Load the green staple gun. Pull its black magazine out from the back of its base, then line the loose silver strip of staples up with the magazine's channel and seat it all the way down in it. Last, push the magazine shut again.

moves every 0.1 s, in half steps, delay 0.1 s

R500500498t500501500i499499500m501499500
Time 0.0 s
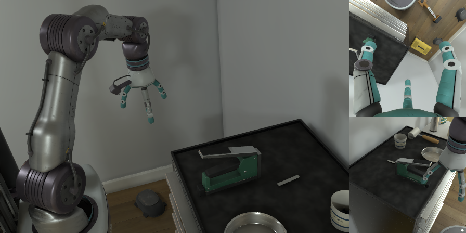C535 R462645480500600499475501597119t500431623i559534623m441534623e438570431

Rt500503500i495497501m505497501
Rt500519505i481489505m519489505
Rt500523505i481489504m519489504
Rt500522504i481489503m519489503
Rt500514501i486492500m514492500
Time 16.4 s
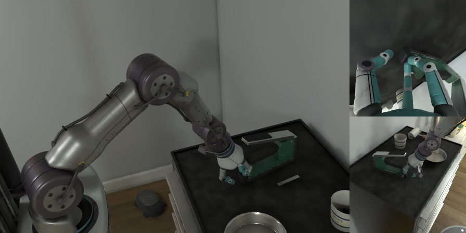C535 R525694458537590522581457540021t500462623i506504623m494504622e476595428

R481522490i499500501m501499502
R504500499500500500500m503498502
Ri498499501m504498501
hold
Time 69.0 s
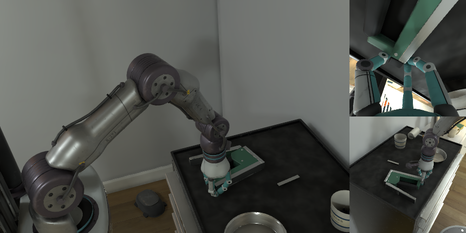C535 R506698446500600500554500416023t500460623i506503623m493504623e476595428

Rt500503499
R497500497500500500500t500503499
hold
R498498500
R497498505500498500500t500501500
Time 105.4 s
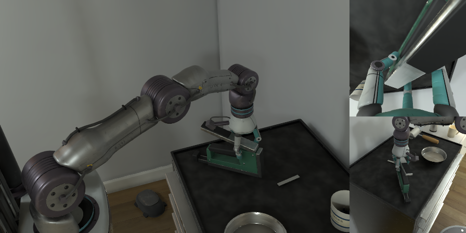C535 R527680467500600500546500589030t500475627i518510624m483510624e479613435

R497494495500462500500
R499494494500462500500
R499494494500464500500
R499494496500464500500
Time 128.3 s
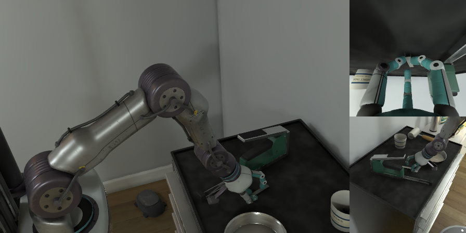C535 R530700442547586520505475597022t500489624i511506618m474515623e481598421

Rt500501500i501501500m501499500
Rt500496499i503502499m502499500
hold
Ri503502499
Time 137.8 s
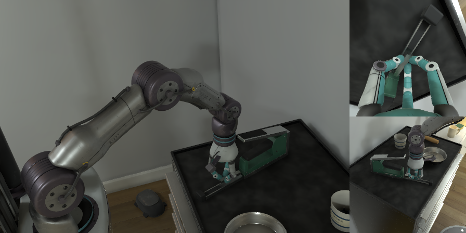C535 R511695455494600496449500586010t500485623i509505622m491505622e477603433

R498514499i498495498m502495498
R498510499i498495498m502495498
Ri498495498m502495498
Ri498495498m502495498
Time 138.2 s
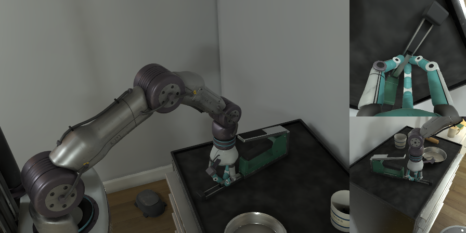C535 R511698456495600496449500586010t500485623i509505622m491505622e477604433

Ri498495499m501495499
Ri498495499m501495499
Rt500504498i499497499m501498499
Rt500499500i500500499m500500499
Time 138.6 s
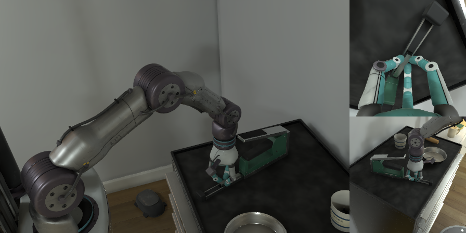C535 R511698455495600496449500586010t500485623i509505623m491505622e477604433

Rt500498500i502501500m498501500
Rt500496500i504502500m496502500
Rt500492499i510506500m491505500
Ri509505500m489506501
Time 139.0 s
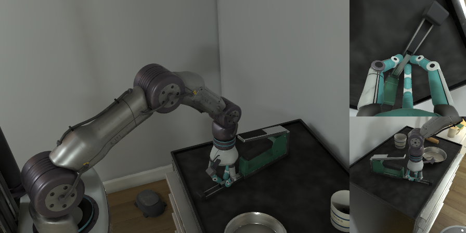C535 R511698455495600496449500586016t500482623i511506623m489506622e477604433

Rt500497500m492504501
hold
hold
hold
R492478494t500496500i504502500m497502500
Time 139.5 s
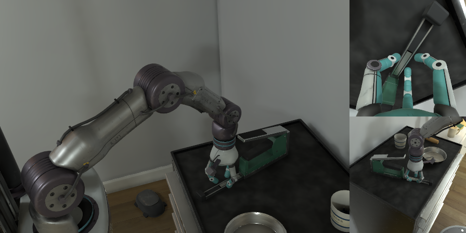C535 R511698456495600496449500586031t500477623i519511623m481511623e477604433

R485456489501504498500
R480456486501514496500
R480468484501526496500t500499500
R484482485503534495500
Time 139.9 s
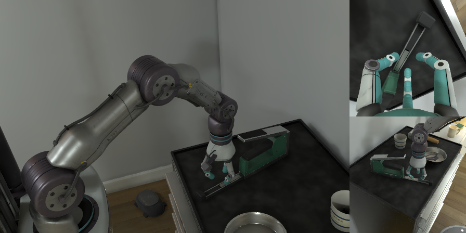C535 R509691454496600497453501588038t500474623i522513623m478513623e475597431

R487492487503536495500
R487496489503536495500
R488498491503536495500
R485498489503536495500
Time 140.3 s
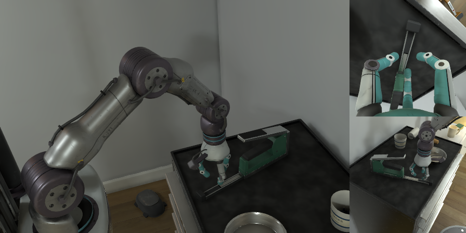C535 R506689452500600500478500597039t500473623i523513623m478513623e472591429

R485498489505536495500
R487498489505536495500
R487496489505534497500
R487496489505534497500
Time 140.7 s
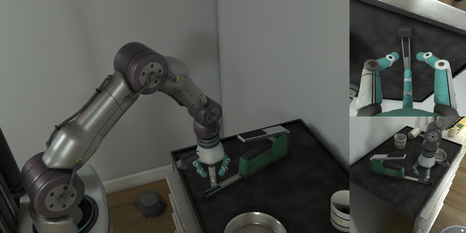C535 R503689450504600502505498600039t500473623i523513623m477513623e470588428

R487498489505536497500
R487498489505536497500
R487498489505536497500
R487498489507534496500
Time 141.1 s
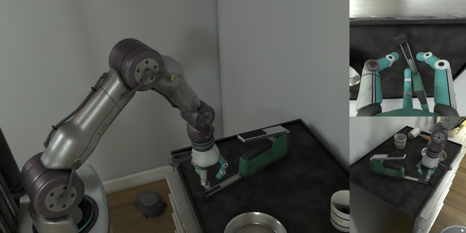C535 R501688448508600505534493594039t500473623i523513623m477513623e468584426

R487498489507534496500
R489498488508536498500
R489496490508536498500
R488498491508534498500
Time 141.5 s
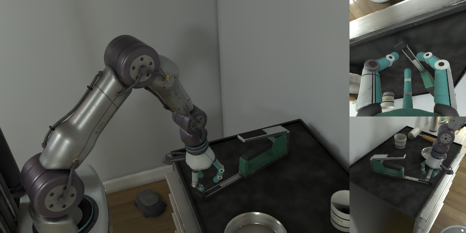C535 R498688446511599507555488583039t500473623i523513623m477513623e467583425

R487498489508534498500
R487498489510534498500
R489502488510534498500
R489512490508528498500
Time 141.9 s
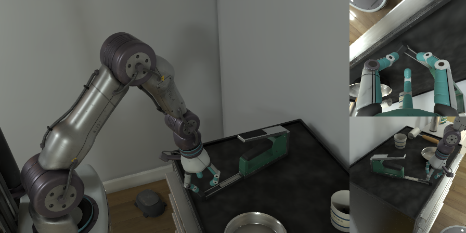C535 R496688445515598510574482565039t500473623i523513623m477513623e465581424

R492522492508520498500
R497528495505512497500
R501528498503504497500
R504518499501500498500
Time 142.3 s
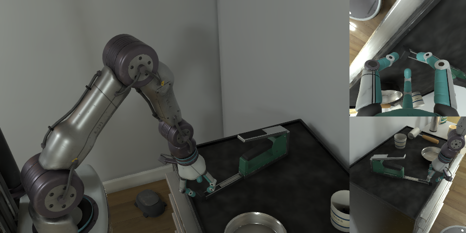C535 R494693444519597513583477550039t500473623i523513623m477513623e468584426

R507508503
R514502507501500498500
R526500514503500495500
R542500523506500490500
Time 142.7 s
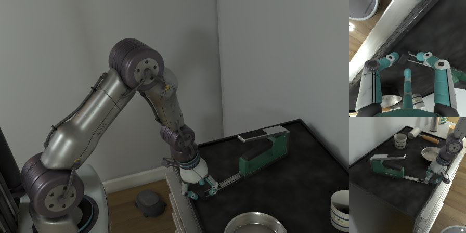C535 R496695445520597513583476550039t500473623i523513623m477513623e469585427

R557498532509500488500
R566498536511500485500
R568498537510500483500
R564498536510500483500t500502500
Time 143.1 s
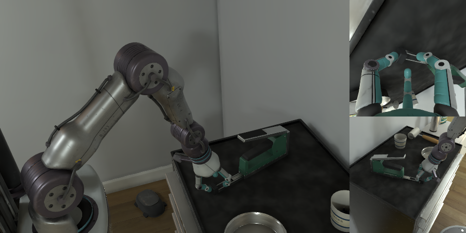C535 R508695452528594518581466549040t500472623i523513623m477513623e471589428

R557498534509500486500
R545498524507500488500
R530498515
R521500509503500495500t500502499
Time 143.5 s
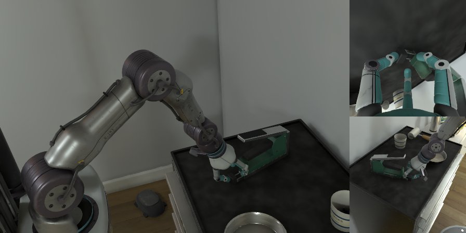C535 R520694459537590524577455546039t500473624i523513623m477513623e474594429

R516498508
R511498504
hold
Rt500501500
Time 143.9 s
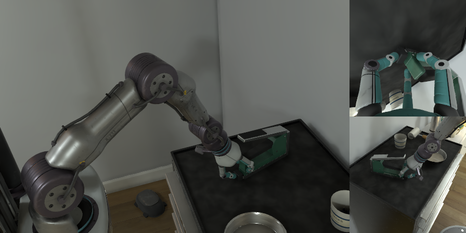C535 R524694462539588525576453546038t500474623i523513623m477513623e475596430

Rt500499500
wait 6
Ri493496502m508496502
hold
Ri492495501m508495501
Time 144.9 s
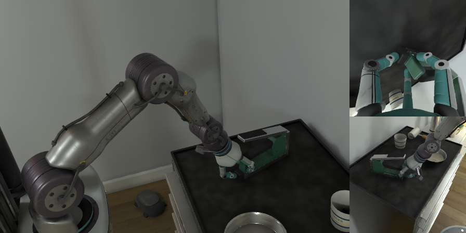C535 R524694462539588525576453546035t500474623i521512624m480512624e475596430

Ri489494499m510494499
R499500496i489494498m511493498
Ri488493497m512493497
Ri487493496
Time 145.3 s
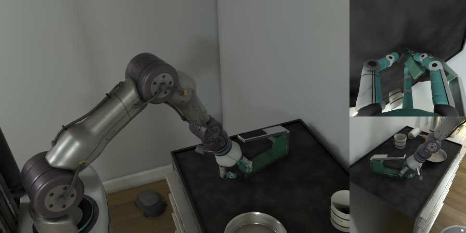C535 R524694462539588525575453546031t500474623i517510626m482510626e475596430

hold
hold
R485502487
R468502477
R458502471
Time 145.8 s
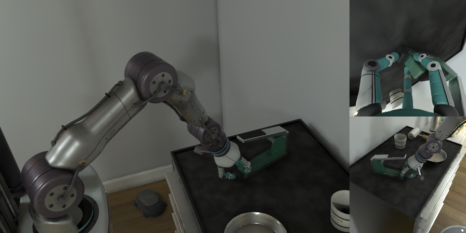C535 R522694460540588526575453546031t500474623i517510627m482510627e474595430

R456502469
R456502469
R456502471
R458502471
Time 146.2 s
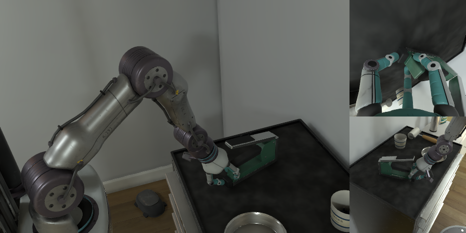C535 R514694455540588526575453546031t500474623i517510627m482510627e472591428

R458502471
R456502469
R456500469
R461502474
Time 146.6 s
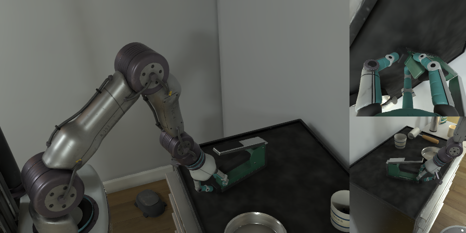C535 R505694450540588526575453546031t500474623i517510627m482510627e471588428

R470502478
R482502486
R492502492
hold
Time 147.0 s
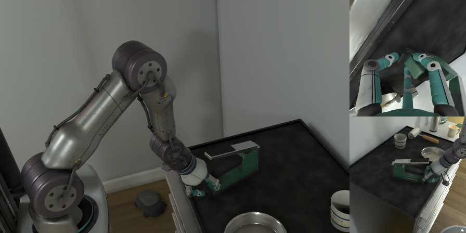C535 R500694447540588526575453546031t500474623i517510627m482510627e470587427

hold
Ri491495497m509495497
Ri497498499m503498499
Rt500499500i501501500m499501500
Rt500496500i503502500m497502500
R500500498500500500500t500494500i504502499m496502499
Rt500490500i515509496m486508496
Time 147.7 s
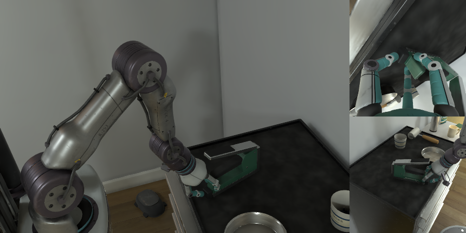C535 R500694447539588526576453546034t500472623i519511627m480511627e470587427

Rt500494500i510506496m490506496
Rt500500501i506504497m494503497
Rt500504500i500500499m500500499
hold
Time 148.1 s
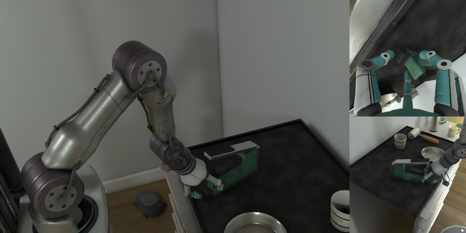C535 R500694447539588526576453546054t500465623i528516623m471517623e470587427

Rm502499500
Rt500501500
R499498494
R489486490497500505500
R480470484496500507500
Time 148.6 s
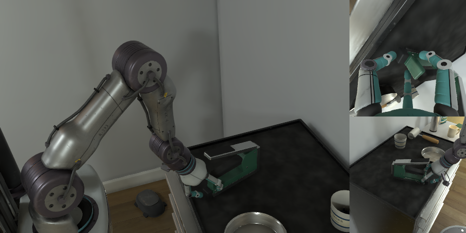C535 R499694446539589525576454546049t500469623i527516623m473516623e469586427

R473454480493500512500
R468442477490500517500
R465432475487500522500
R465428475485500524500
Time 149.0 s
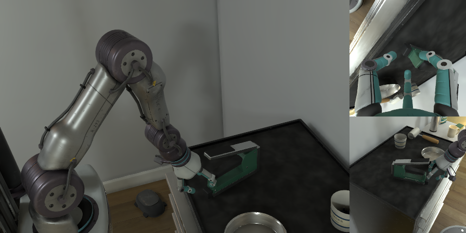C535 R494685443531593521579462548049t500469623i527516623m473516623e462577422

R468434477485500522500
R475444479488500519500
R482458486491500514500
R488472491492500510500
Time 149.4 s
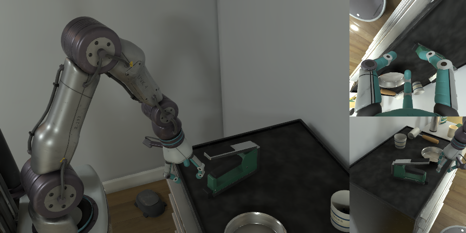C535 R486671438517598511584480551049t500469623i527516623m473516623e451567415

R494486493496500507500
hold
hold
hold
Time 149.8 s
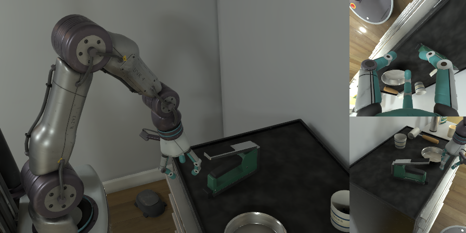C535 R485667437511599507585486552049t500469623i527516623m473516623e449565413

hold
hold
R501502498
hold
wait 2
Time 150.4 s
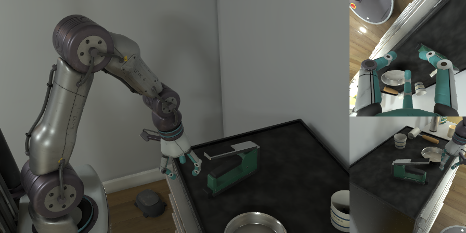C535 R485668437511599507585487552049t500469623i527516623m473516623e449566413

hold
hold
hold
hold
